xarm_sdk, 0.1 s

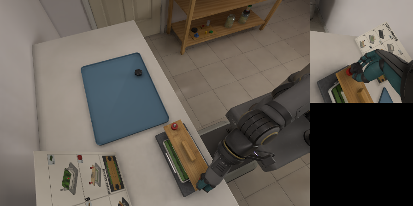R 467 107 141, 5 -2 -100, 91 41 4, 32, tips 13 18 104, 21 63 105, 5 62 105. Base. Camera 631 92 674, -20 -45 -87, -92 38 1
arm.set_servo_cartesian([467.2, 106.6, 141.3, 178.0, 2.3, 114.1])
arm.set_gripper_position(336)
arm.move_thumb(13.2, 18.3, 104.3)
arm.move_index(20.6, 63.2, 105.5)
arm.move_middle(5.0, 62.2, 105.1)
base.move(0.0, 0.0, 0.0)

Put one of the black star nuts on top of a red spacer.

arm.set_servo_cartesian([466.9, 107.8, 142.1, 177.5, 2.5, 91.1])
arm.set_gripper_position(181)
arm.move_thumb(15.3, 27.9, 102.4)
arm.move_index(19.4, 55.5, 104.1)
arm.move_middle(5.0, 57.5, 104.0)
base.move(0.0, -0.1, 0.0)
